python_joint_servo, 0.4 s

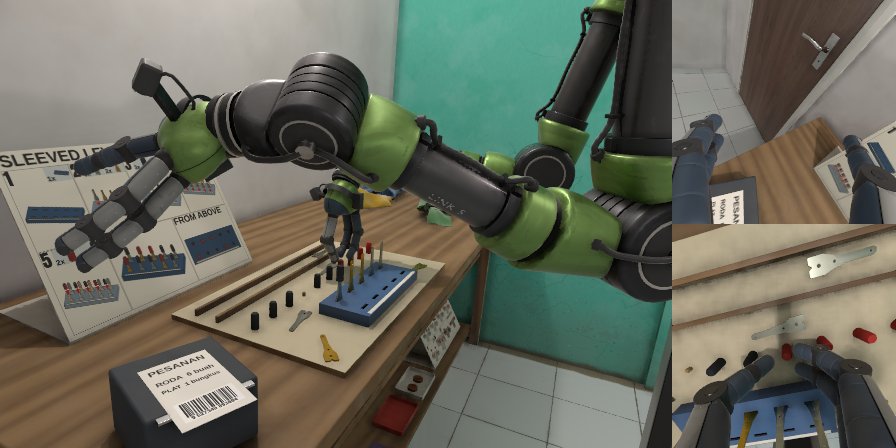R joints -11 8 94 38 -87 112, 515 -68 52, 0 0 -100, -14 -99 0, 20, tips 0 -19 146, 12 18 146, -12 18 146. L joints 36 -12 128 46 -48 85, 509 474 261, 65 57 -50, 75 -58 32, 126, tips 0 75 145, 12 -74 147, -12 -74 147. Torso joints 647. Base. Camera 109 739 364, 44 -86 -27, -88 -47 4
right.servo_j([-0.192, 0.139, 1.637, 0.656, -1.523, 1.954])
right.gripper.move(0.020)
right.move_thumb(0.000, -0.019, 0.146)
right.move_index(0.012, 0.018, 0.146)
right.move_middle(-0.012, 0.018, 0.146)
left.servo_j([0.633, -0.209, 2.235, 0.795, -0.841, 1.479])
left.gripper.move(0.126)
left.move_thumb(0.000, 0.075, 0.145)
left.move_index(0.012, -0.074, 0.147)
left.move_middle(-0.012, -0.074, 0.147)
torso.move(0.647)
base.move(0.000, 0.000, 0.000)

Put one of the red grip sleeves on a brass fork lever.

right.servo_j([-0.190, 0.135, 1.601, 0.658, -1.490, 1.926])
right.move_middle(-0.012, 0.018, 0.147)
